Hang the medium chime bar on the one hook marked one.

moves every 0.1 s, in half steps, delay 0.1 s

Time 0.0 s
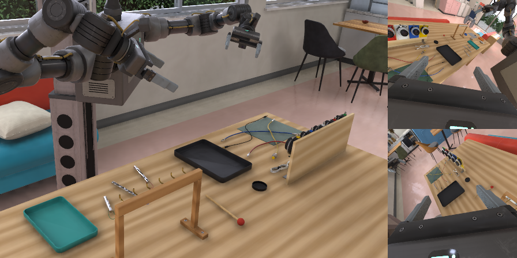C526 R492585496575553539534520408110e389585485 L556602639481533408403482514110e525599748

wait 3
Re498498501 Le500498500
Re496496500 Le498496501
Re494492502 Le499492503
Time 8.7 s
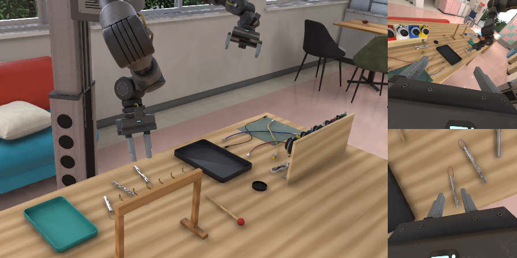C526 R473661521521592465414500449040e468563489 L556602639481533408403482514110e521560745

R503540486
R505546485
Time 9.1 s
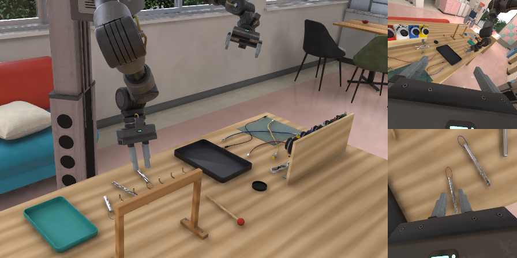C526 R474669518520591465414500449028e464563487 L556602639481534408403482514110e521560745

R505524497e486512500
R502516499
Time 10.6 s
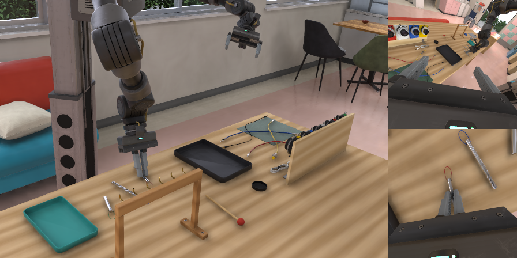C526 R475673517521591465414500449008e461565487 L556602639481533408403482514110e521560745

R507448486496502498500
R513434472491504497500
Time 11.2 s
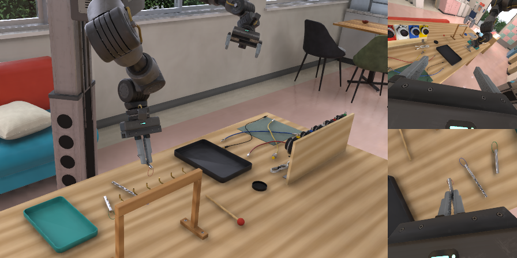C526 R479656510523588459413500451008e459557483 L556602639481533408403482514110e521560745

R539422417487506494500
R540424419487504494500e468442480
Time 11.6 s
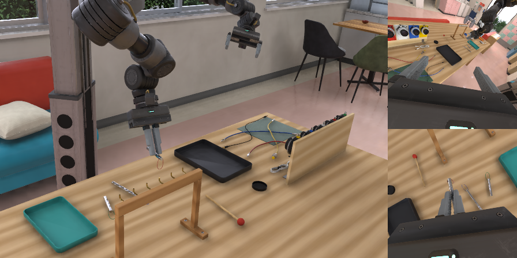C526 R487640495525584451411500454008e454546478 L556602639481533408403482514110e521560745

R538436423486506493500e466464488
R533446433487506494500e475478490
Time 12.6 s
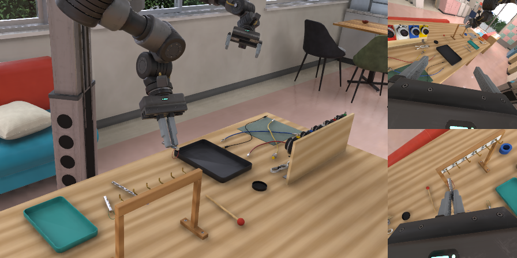C526 R497624475527574439409500459008e447537476 L556602639481533408403482514110e521560745

hold
hold
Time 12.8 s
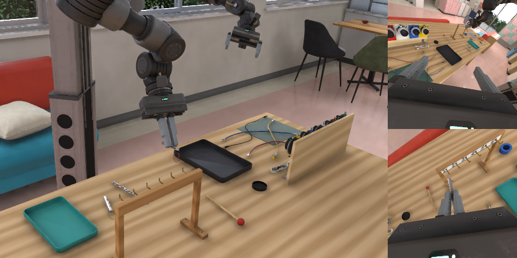C526 R497624475527574439409500459008e447537476 L556602639481533408403482514110e521560745

hold
hold
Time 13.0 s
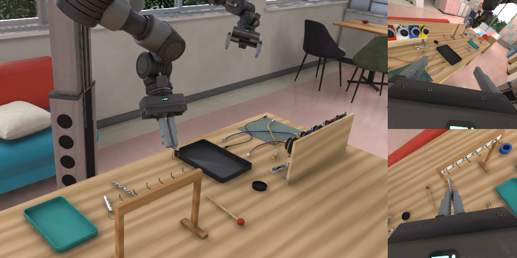C526 R497624475527575439409500459008e447537476 L556602639481533408403482514110e521560745

hold
hold
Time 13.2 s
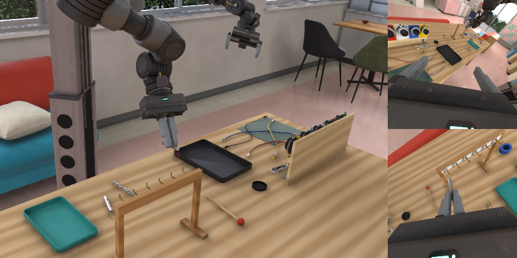C526 R497624475527575439409500459008e447537476 L556602639481533408403482514110e521560745

hold
hold
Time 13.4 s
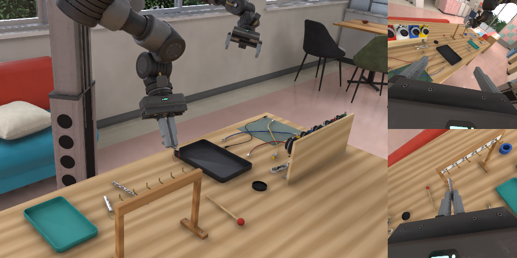C526 R497624475527575439409500459008e447537476 L556602639481533408403482514110e521560745

hold
hold
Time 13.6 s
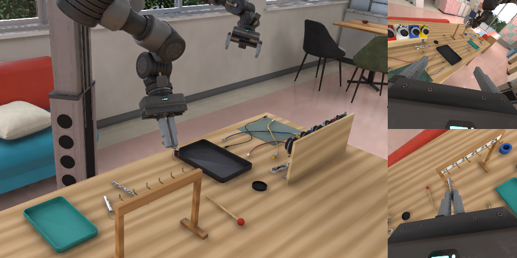C526 R497624475527575439409500459008e447537476 L556602639481533408403482514110e521560745

hold
hold
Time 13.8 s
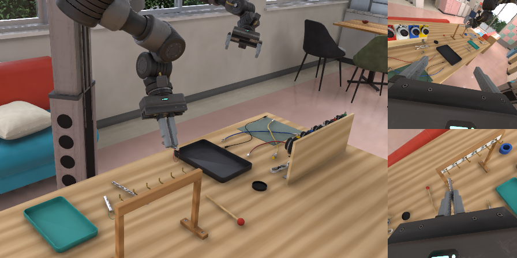C526 R497624475527575439409500459008e447537476 L556602639481533408403482514110e521560745

hold
hold
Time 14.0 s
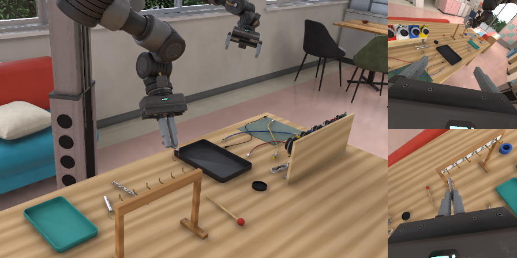C526 R497624475527575439409500459008e447537476 L556602639481533408403482514110e521560745

hold
hold
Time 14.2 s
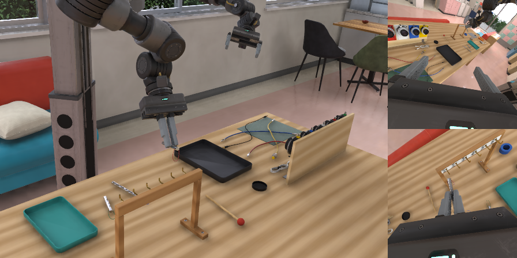C526 R497624475527575439409500459008e447537476 L556602639481533408403482514110e521560745

hold
hold
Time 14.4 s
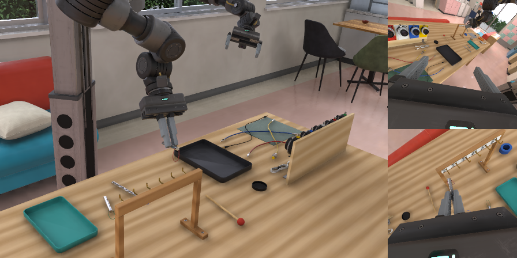C526 R497624475527575439409500459008e447537476 L556602639481533408403482514110e521560745

hold
hold
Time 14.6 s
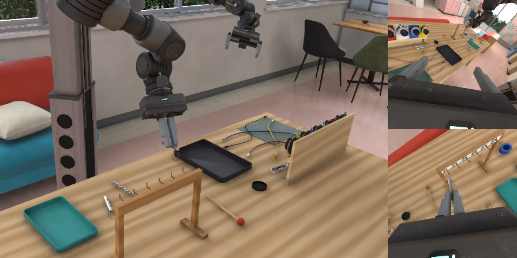C526 R497624475527575439409500459008e447537476 L556602639481533408403482514110e521560745

hold
R505492492
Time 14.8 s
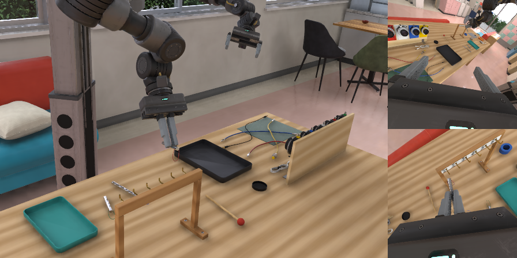C526 R497624475527575439409500459008e447537476 L556602639481533408403482514110e521560745

R511484483
R516482473
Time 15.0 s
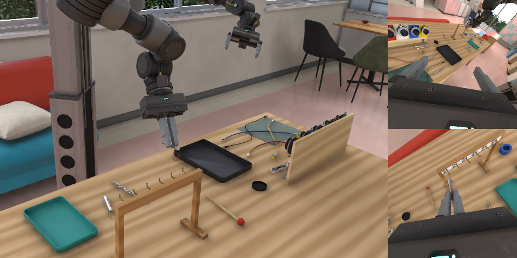C526 R497623474527574439409500459008e447537476 L556602639481533408403482514110e521560745

R517486467
R518492465
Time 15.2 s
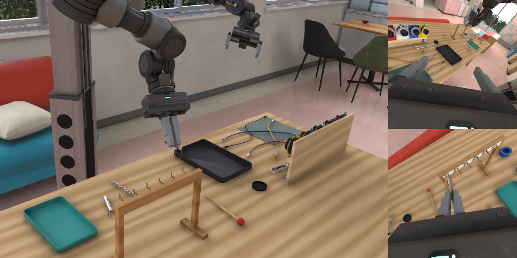C526 R499622471527575439409500459008e445536475 L556602639481533408403482514110e521560745

R515498464
R514506470
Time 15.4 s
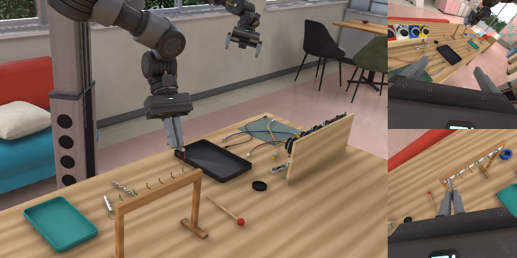C526 R501621468527575439409500459008e442535475 L556602639481533408403482514110e521560745

R511512476
R507516488
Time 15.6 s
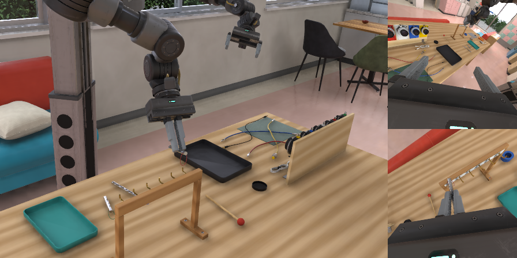C526 R502622465527575439409500459008e441535475 L556602639481533408403482514110e521560745

R501516497
R497514507
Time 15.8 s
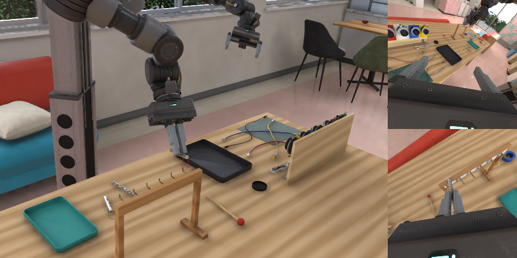C526 R502623464527575439409500459008e440535475 L556602639481533408403482514110e521560745

R494508513
R492506517
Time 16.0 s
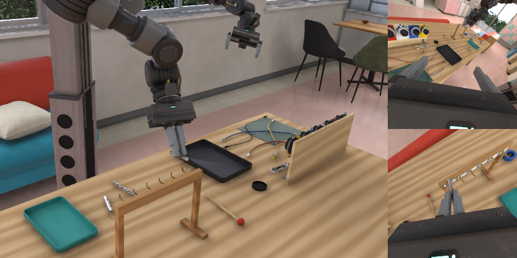C526 R502625464527574439409500459008e441535475 L556602639481533408403482514110e521560745

R490504518
R490508518493500497500
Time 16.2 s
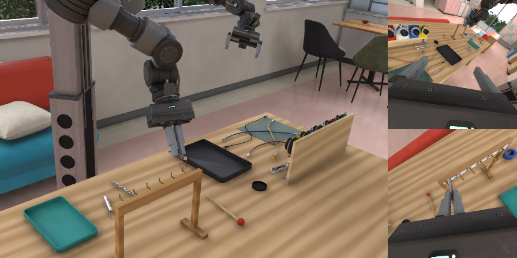C526 R501625466527575439409500459008e441536475 L556602639481533408403482514110e521560745

R492512517487498494500
R493518514480496491500
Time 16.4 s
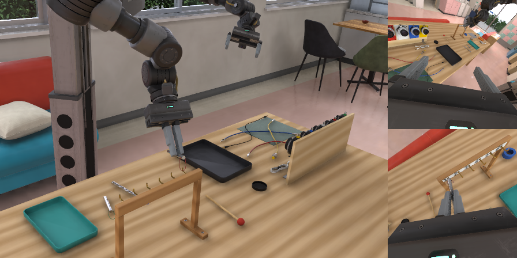C526 R500626468528573437409500459008e442536475 L556602639481533408403482514110e521560745

R494524513476494489500
R496526512478492488500e518510505
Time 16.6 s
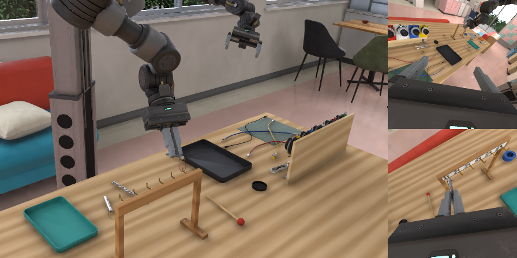C526 R500628469531567433410500457008e445539476 L556602639481533408403482514110e521560745

R495524510481494489500e527496504
R494520509482496490500e556488509
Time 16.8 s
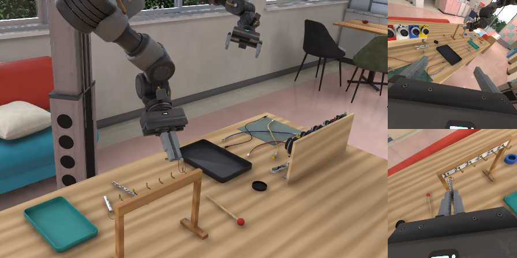C526 R499631470536561429411500455008e447541476 L556602639481533408403482514110e521560745

R491518501479496490500e589498523
R497520495475494487500e601528535
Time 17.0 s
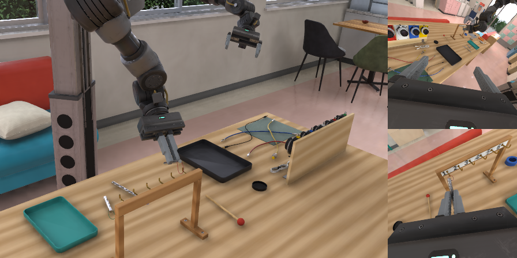C526 R498633471538555426411500454008e451540477 L556601639481534408403482514110e521560745

R502526492471492485500
R502534492471494485500
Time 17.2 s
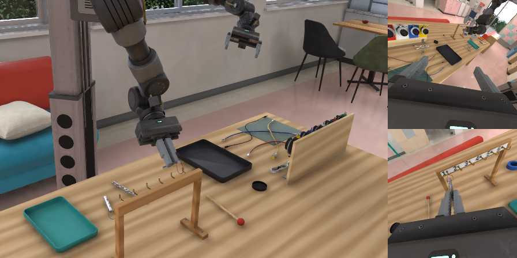C526 R499635470543546422412500452008e462541480 L556602639481533408403482514110e521560745

R499538487470494484500e533582536
R502538482469492482500e529588541
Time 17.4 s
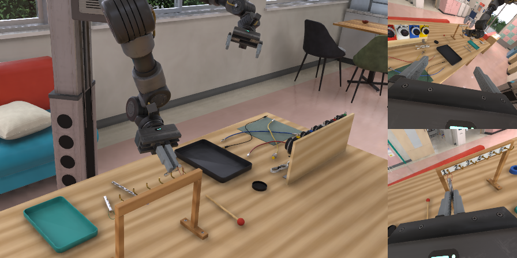C526 R499638469546536419413500450008e468548484 L557602639481533408403482514110e521560745

R509536480468492480500e524588544
R514532477468492480500e517584544
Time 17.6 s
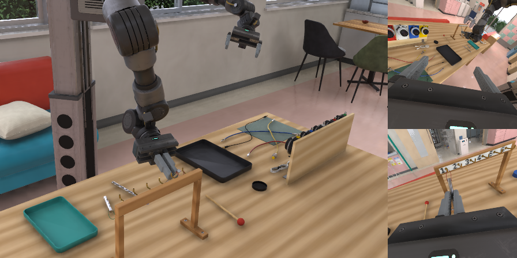C526 R499642467551524417415500448008e471556487 L556602639481534408403482514110e521560745

R515526476470492479500e512580545
R517518475471492481500e507572543
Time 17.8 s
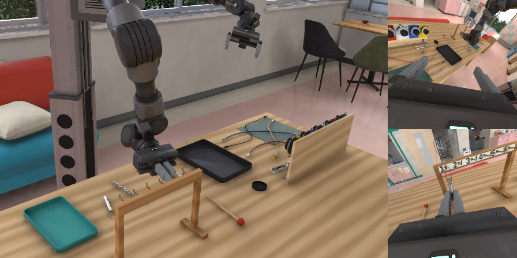C526 R501645465554512417416500446008e473564492 L556602639481534408403482514110e521560745

R516512473474492481500
R515506476479494485500
